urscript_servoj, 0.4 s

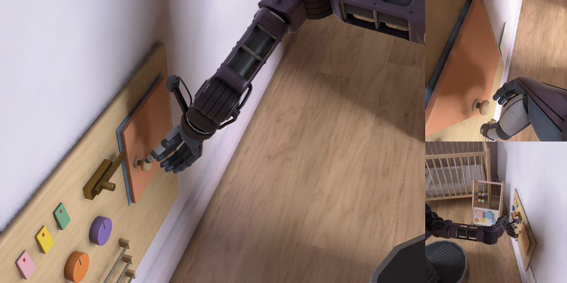R joints 96 68 -125 92 -125 57 24, 524 -455 541, 81 -10 -57, -54 -51 -67, 45, tips 13 13 105, 18 70 106, 3 70 106, -10 68 102, -23 69 92. Torso joints 321. Camera 753 334 1276, -31 -70 -65, -91 42 -2
servoj([1.6745, 1.1856, -2.1736, 1.6107, -2.1735, 0.9949, 0.4247])
rq_move(114)
set_thumb([0.013, 0.013, 0.105])
set_index([0.018, 0.070, 0.106])
set_middle([0.003, 0.070, 0.106])
set_ring([-0.010, 0.068, 0.102])
set_little([-0.023, 0.069, 0.092])
set_torso([0.321])

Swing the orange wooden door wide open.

servoj([1.6147, 1.1331, -2.1684, 1.4530, -2.1174, 0.8981, 0.3510])
rq_move(130)
set_thumb([0.013, 0.012, 0.105])
set_index([0.017, 0.066, 0.106])
set_middle([0.003, 0.067, 0.106])
set_ring([-0.010, 0.067, 0.102])
